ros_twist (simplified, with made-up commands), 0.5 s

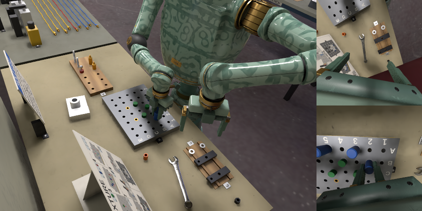R 317 79 918, 1 0 -100, -8 100 0, 23. L 386 333 1106, -1 1 -100, -65 76 1, 110. Base. Camera 871 563 1681, -54 -47 -69, -72 68 10

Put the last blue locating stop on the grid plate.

right_twist: {linear: {x: -0.001, y: 0.000, z: -0.008}, angular: {x: 0.00, y: 0.00, z: 0.00}}
right_gripper: {position: 0.034}
left_twist: {linear: {x: 0.000, y: 0.000, z: 0.000}, angular: {x: 0.00, y: 0.00, z: 0.00}}
left_gripper: {position: 0.110}
cmd_vel: {linear: {x: 0.000, y: 0.000}, angular: {z: 0.000}}
